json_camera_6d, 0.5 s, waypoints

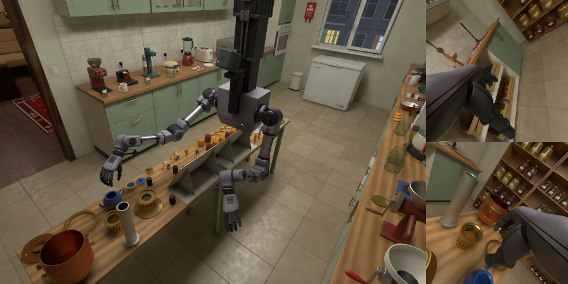R -535 213 1246, -11 94 32, -27 29 -92, 55, tips 15 12 124, 24 82 125, 5 82 125, -14 82 122, -35 82 109. L 83 402 1170, 14 91 39, 6 -40 91, 96, tips 15 12 123, 26 -105 124, 5 -106 125, -16 -106 122, -40 -102 103. Base. Camera 1117, 4 -83 -55
{"right": {"position": [-0.535, 0.213, 1.246], "rotation": [0.957, 0.191, -0.217, -0.266, 0.285, -0.921], "gripper": 0.055, "thumb": [0.015, 0.012, 0.124], "index": [0.024, 0.082, 0.125], "middle": [0.005, 0.082, 0.125], "ring": [-0.014, 0.082, 0.122], "little": [-0.035, 0.082, 0.109]}, "left": {"position": [0.083, 0.402, 1.170], "rotation": [-0.988, 0.109, 0.113, 0.061, -0.399, 0.915], "gripper": 0.096, "thumb": [0.015, 0.012, 0.123], "index": [0.026, -0.105, 0.124], "middle": [0.005, -0.106, 0.125], "ring": [-0.016, -0.106, 0.122], "little": [-0.040, -0.102, 0.103]}, "base": [0.000, 0.000, 0.000]}

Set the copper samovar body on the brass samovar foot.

{"right": {"position": [-0.536, 0.212, 1.244], "rotation": [0.957, 0.191, -0.217, -0.266, 0.285, -0.921], "gripper": 0.055, "thumb": [0.015, 0.012, 0.124], "index": [0.024, 0.082, 0.126], "middle": [0.005, 0.082, 0.125], "ring": [-0.014, 0.083, 0.122], "little": [-0.035, 0.082, 0.109]}, "left": {"position": [0.082, 0.402, 1.169], "rotation": [-0.988, 0.107, 0.113, 0.061, -0.400, 0.915], "gripper": 0.096, "thumb": [0.015, 0.012, 0.123], "index": [0.026, -0.105, 0.124], "middle": [0.005, -0.106, 0.125], "ring": [-0.016, -0.106, 0.122], "little": [-0.040, -0.102, 0.103]}, "base": [0.128, -0.048, 0.121]}
